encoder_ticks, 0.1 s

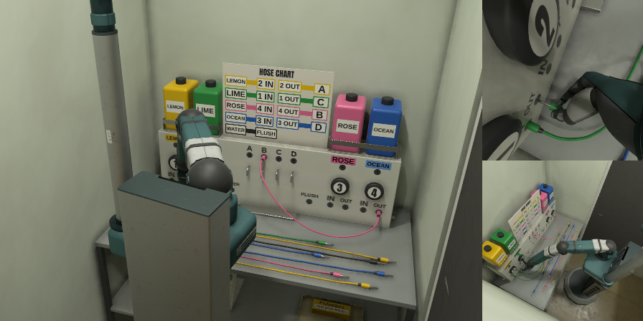R joints -40 81 60 14 139, 611 472 69, 33 78 -53, 11 -59 -80, 5, tips 16 31 125, 16 56 126, 6 46 63. Torso joints 820. Base. Camera -812 -524 1072, 80 40 -45, 45 -89 1
1596,2971,2730,2203,3631,5,16,31,125,16,56,126,6,46,63,820,0,0,2048

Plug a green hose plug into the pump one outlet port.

1598,2976,2717,2210,3629,0,18,45,121,18,43,120,6,46,63,820,0,0,2048
